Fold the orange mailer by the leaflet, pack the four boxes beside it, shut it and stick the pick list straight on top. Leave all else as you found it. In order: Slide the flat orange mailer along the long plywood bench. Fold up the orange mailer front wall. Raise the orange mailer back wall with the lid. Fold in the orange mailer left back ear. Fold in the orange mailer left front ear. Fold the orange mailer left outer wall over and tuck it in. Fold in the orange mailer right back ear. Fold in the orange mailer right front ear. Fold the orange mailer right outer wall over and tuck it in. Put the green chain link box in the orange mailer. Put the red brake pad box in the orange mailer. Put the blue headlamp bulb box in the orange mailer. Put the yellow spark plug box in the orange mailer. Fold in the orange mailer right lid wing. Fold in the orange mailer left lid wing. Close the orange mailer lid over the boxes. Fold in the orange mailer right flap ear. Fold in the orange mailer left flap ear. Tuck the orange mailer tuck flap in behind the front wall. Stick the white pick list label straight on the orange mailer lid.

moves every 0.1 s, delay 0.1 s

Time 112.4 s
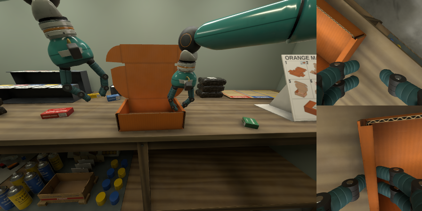C523 R520546356497599515400497499008t500490645i512515647m488516646e574482293 L446525332517597517425524438026t500522646i512479647m488479647e382475272 E498523

hold
hold
hold
hold
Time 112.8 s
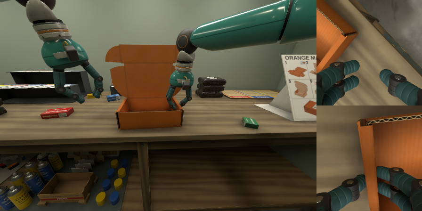C523 R519546358497599516400497498008t500490645i512515647m488516646e570482294 L443526332515598516429522433026t500522646i512479647m488479647e381475270 E498523

hold
hold
L501500500
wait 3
Rt500504498i500497499m500496499 L489502500499494501500t500508500i500492500m500492500
Rt500499500i500499500m500499500 L479504499498489502500t500516500i500483500m500484500
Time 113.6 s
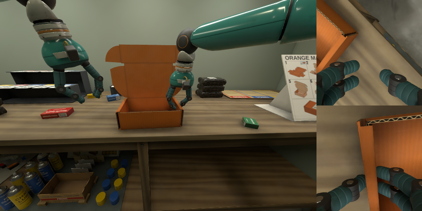C523 R519546358497599516400497498008t500490645i512515647m488516646e570482294 L441526332513598516431521431030t500524646i512477647m488477647e381475270 E498523

R500502500t500498500i500501500m500501500 L474505499498487503500t500523500i500477500m500477500
R500500500t500497500i500503500m500503500 L475505500498486503500t500524500i500475500m500475500
R501486500t500497500i500504500m500504500 L475505500498486503500
R504470498t500490500i500508500m500508500 L475505500497487503500t500509499
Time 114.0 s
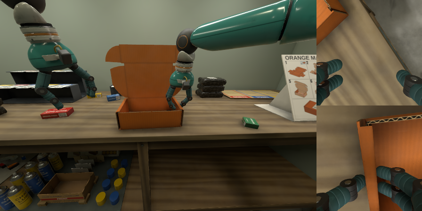C523 R519545358497599515400497498013t500487645i512517647m488518647e570482294 L431528332507599515444516419078t500549646i512453647m488453647e378474267 E498523

R515467489t500482500i500515500m500515500 L475504499497487502500i500497499
R529474478499501500500t500476500i500521500m500522500 L475505499498486502500
R537485471499505500500t500477500i500520500m500521500 L476505500498486503500e495495495
R540493467499508500500m500512500e548492481 L476504500498487503500
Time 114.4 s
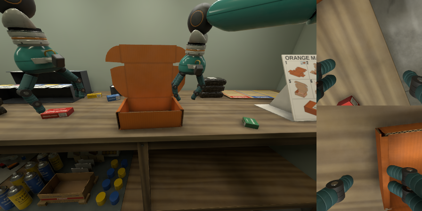C523 R530532350497599516400497502059t500463646i512538647m488540647e586475290 L419530332500599512463511408089t500554645i512448647m488447647e375473264 E498523

R540500464499509500500m500504500e546493477 L476504500498487503500
R539502464499511500500e543494475 L475504499498487503500
R539505464498512499500 L475506499497487502500
R539505464498511499500 L475505500497486502500
